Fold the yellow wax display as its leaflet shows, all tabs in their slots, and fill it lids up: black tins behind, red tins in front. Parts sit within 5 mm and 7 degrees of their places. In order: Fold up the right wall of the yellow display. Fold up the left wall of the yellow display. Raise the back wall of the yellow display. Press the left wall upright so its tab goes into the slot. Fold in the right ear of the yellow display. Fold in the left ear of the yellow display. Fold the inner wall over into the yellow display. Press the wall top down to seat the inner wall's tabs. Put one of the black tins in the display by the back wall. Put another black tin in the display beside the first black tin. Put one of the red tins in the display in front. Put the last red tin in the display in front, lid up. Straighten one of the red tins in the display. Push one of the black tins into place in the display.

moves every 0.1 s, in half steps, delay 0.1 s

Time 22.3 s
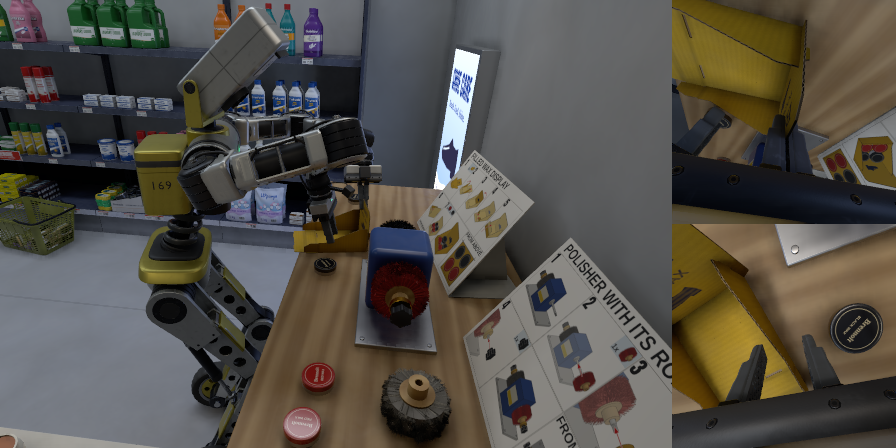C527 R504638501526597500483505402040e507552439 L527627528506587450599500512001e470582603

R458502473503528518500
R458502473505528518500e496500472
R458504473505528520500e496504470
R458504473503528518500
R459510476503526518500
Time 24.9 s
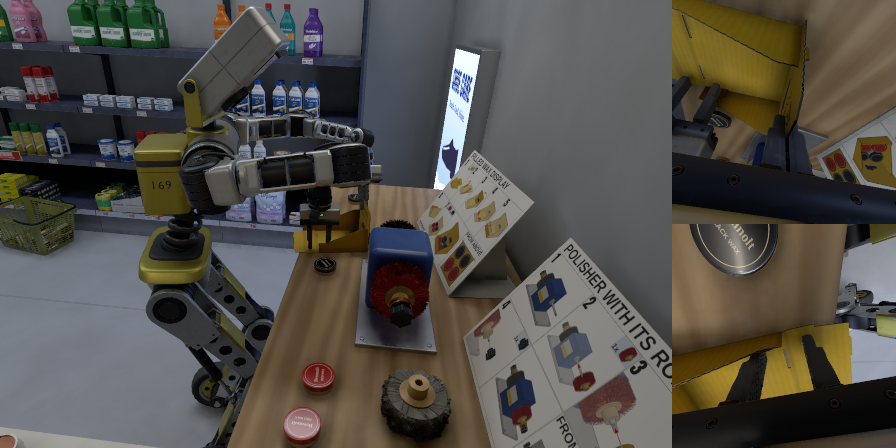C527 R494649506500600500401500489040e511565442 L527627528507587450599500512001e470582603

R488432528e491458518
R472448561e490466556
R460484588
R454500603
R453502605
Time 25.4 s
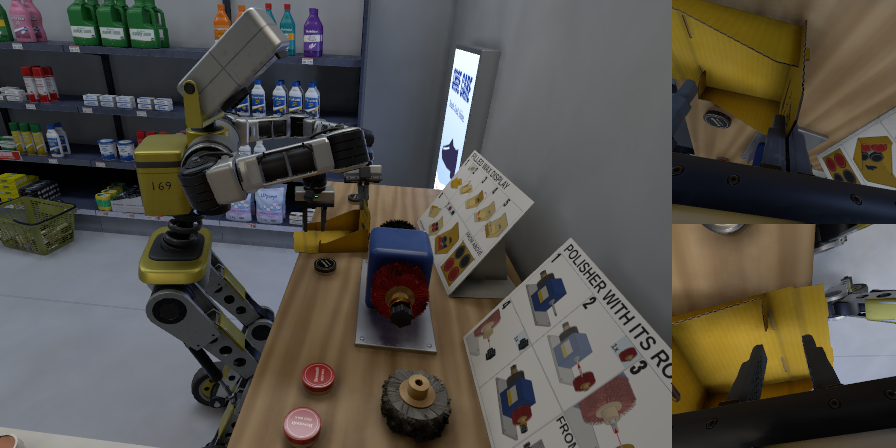C527 R490640515500600500401500488040e509559454 L527627527507587451599499512001e470582603

R456502604
R458506596
R473534559
R491560518
R495548482
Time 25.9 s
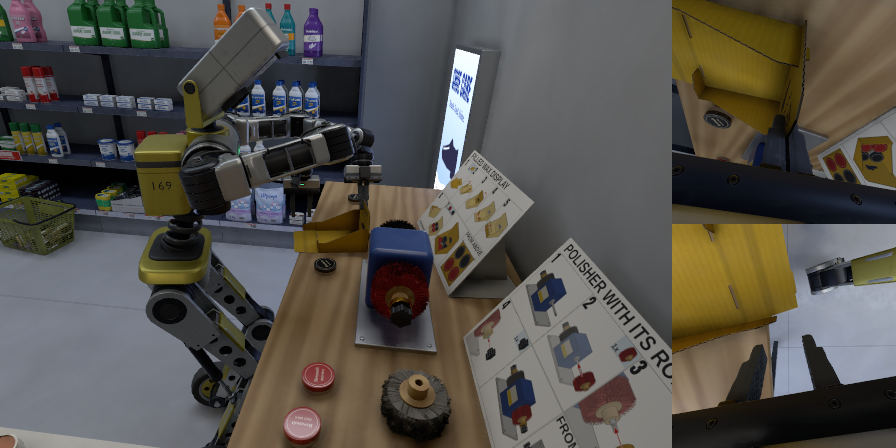C527 R478641542500600499401500488040e502565479 L527627528506587450599500512001e470582603

R488520461
R495504451
R510500451
R526500460
R538502469
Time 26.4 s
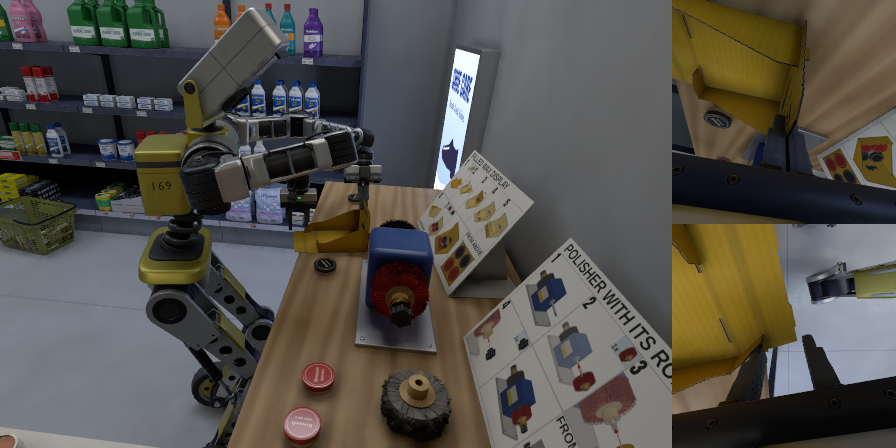C527 R477649534500600500401500488040e505566473 L527627528506587451599500512001e470582603

R546500484
R548500499
R543500516
R535500529
R521500523
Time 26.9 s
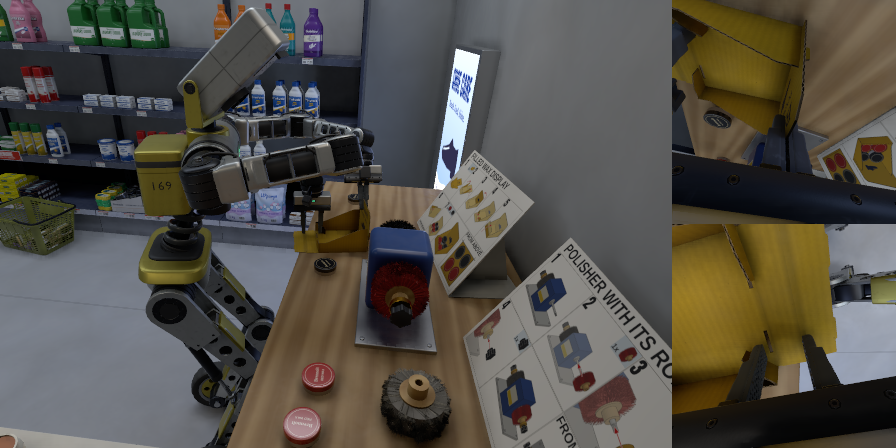C527 R487649530500600500401500488040e508567467 L527627528506587451599500512001e470582603

R507494506
R498466485
R490440468e502450465
R464454450506500502500e503454453
R436484438510500503500e508476444
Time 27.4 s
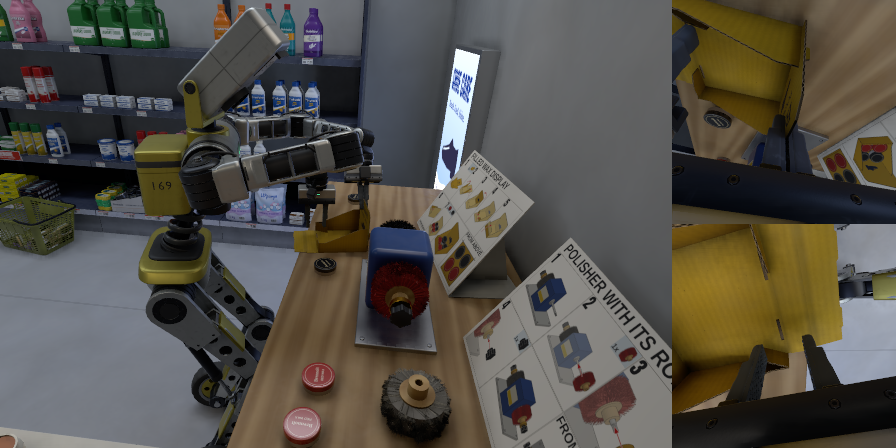C527 R490642530500600500401500488040e507563464 L527627528506587451599500512001e470582603

R424502432511500505500e507486448
R422508436511500505500e506492456
R425530450511500505500
R431548464511500505500
R457536482
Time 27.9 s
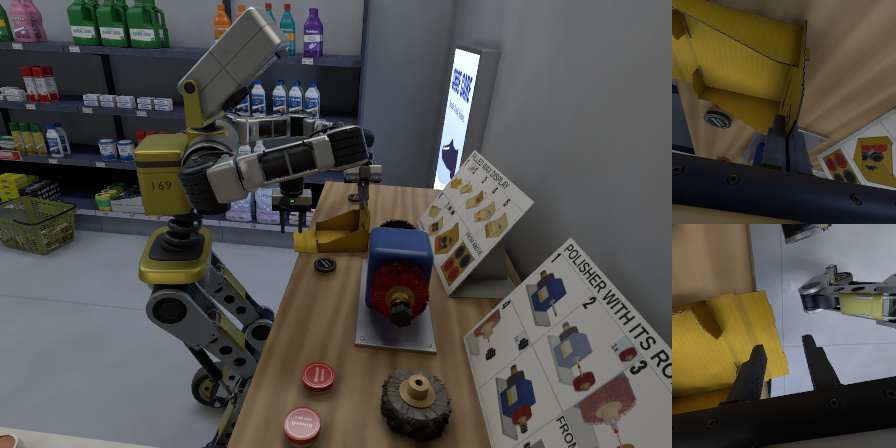C527 R471643514497599511401498488040e509559453 L527627528506587451599500512001e470582603

R485512494501500502500
hold
R500500500
R500502500
R502514501
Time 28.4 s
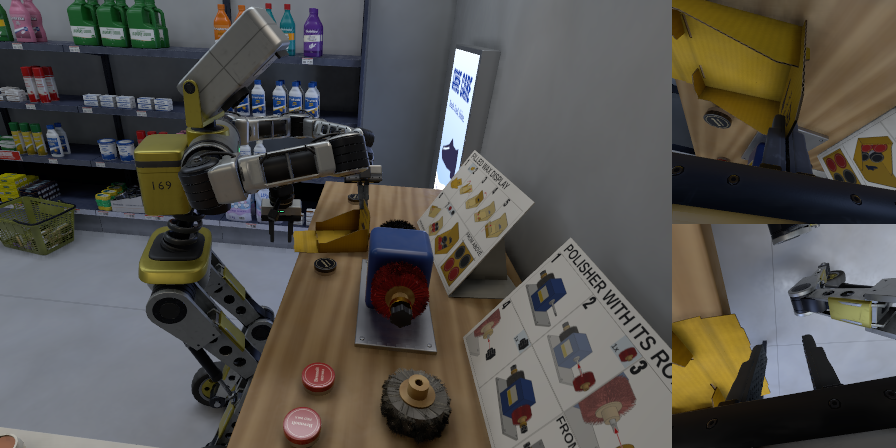C527 R466648511495599513401497488040e510563454 L527627528506587451599500512001e470582603

R506526500
R513520499
R516506501
R510500501
hold
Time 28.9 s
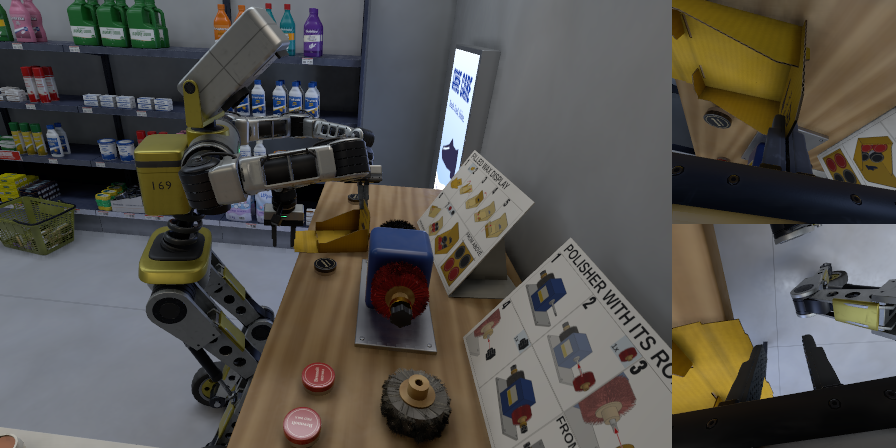C527 R468651511495599513401496488040e510565453 L527627528506587451599500512001e470582603

R506492502
R508482502
R512476503
R514476502501498498500
R516478502
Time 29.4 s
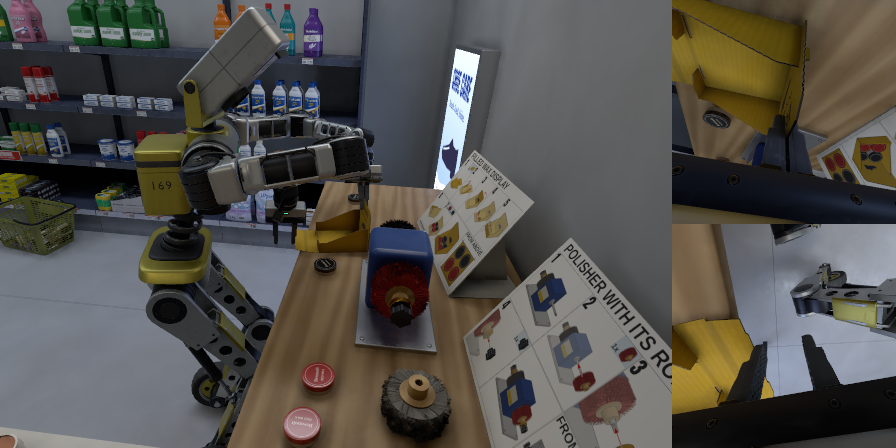C527 R468648511494599513401496488039e510563452 L527627528507587451599499512001e470582603

R520482504
R524490505e499486487
R526498503
R524506503
R524516505
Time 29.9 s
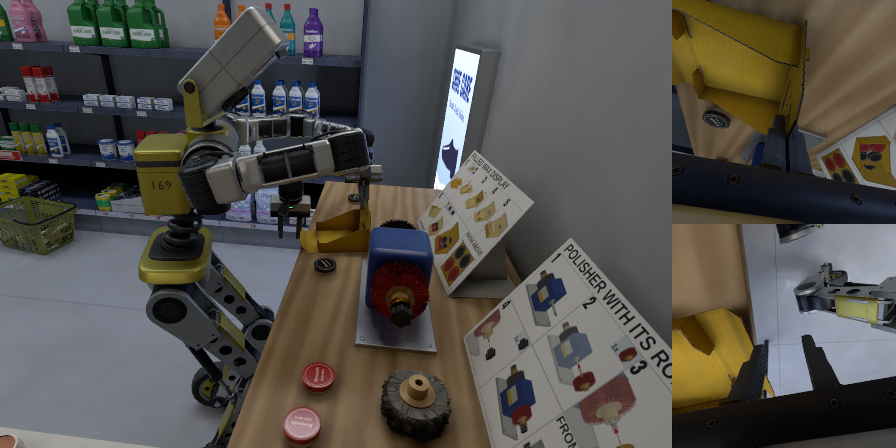C527 R472644512494599513401496487039e510560449 L527626528507587451599499512001e470582603

R518526503
R510526501
R504518499
R502506501
hold
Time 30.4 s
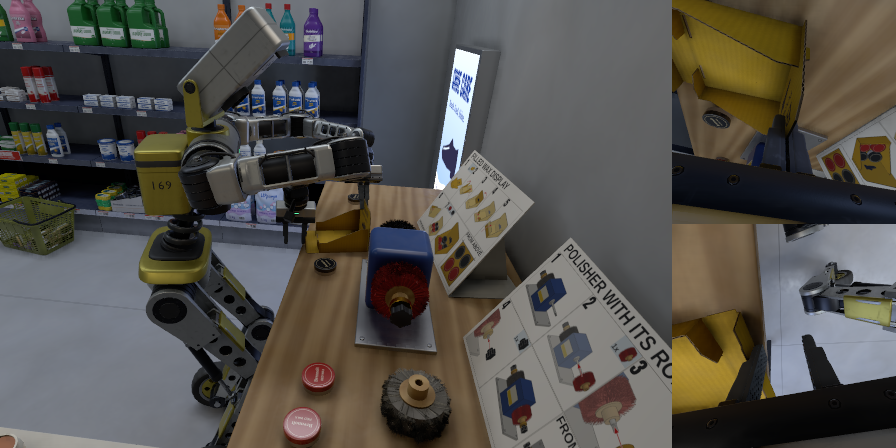C527 R476649512495599513401497487040e511563449 L527627528507587451599499512001e470582603

hold
R502496501
R504492501
R504488501
R506486502
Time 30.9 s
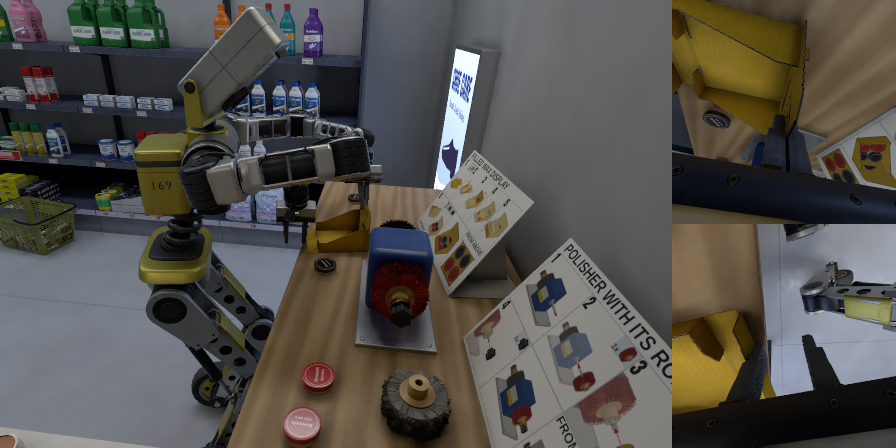C527 R476648512495599513401497487040e510563448 L527627528507587451599499512001e470582603

R514480502502500501500
R522472502504500499500
R534470504510500501500
R542472506516500501500
R546484505522500502500
